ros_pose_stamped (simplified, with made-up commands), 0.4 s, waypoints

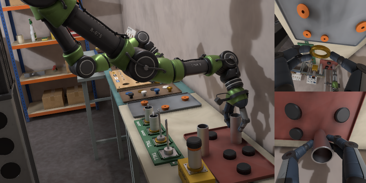R 687 -235 913, 0 2 -100, -4 100 2, 31, tips 0 -24 144, 12 24 146, -12 24 146. L 580 254 972, -15 -43 -89, 98 -17 -8, 41, tips 0 29 129, 12 -30 130, -12 -27 130. Base. Camera 68 -1099 1439, 27 91 -33, 94 -31 -10
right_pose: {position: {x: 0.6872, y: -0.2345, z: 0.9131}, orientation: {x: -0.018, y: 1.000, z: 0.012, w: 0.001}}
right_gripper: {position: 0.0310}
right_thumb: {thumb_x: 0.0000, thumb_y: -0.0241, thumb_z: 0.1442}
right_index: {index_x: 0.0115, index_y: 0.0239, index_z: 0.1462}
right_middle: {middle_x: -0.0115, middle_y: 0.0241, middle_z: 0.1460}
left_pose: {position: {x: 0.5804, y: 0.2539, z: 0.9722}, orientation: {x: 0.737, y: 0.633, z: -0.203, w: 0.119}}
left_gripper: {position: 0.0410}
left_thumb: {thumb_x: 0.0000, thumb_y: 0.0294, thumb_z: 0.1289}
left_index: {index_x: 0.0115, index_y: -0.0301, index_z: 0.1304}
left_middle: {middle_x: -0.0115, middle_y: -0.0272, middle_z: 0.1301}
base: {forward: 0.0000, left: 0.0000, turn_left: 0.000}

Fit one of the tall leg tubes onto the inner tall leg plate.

right_pose: {position: {x: 0.6674, y: -0.2237, z: 0.9308}, orientation: {x: -0.062, y: 0.998, z: 0.012, w: 0.000}}
right_gripper: {position: 0.0160}
right_thumb: {thumb_x: 0.0000, thumb_y: -0.0011, thumb_z: 0.1351}
right_index: {index_x: 0.0115, index_y: 0.0047, index_z: 0.1393}
right_middle: {middle_x: -0.0115, middle_y: 0.0041, middle_z: 0.1399}
left_pose: {position: {x: 0.5806, y: 0.2537, z: 0.9722}, orientation: {x: 0.739, y: 0.631, z: -0.203, w: 0.118}}
left_gripper: {position: 0.0256}
left_thumb: {thumb_x: 0.0000, thumb_y: 0.0194, thumb_z: 0.1249}
left_index: {index_x: 0.0115, index_y: -0.0187, index_z: 0.1265}
left_middle: {middle_x: -0.0115, middle_y: -0.0184, middle_z: 0.1270}
base: {forward: 0.0003, left: 0.0006, turn_left: 0.000}
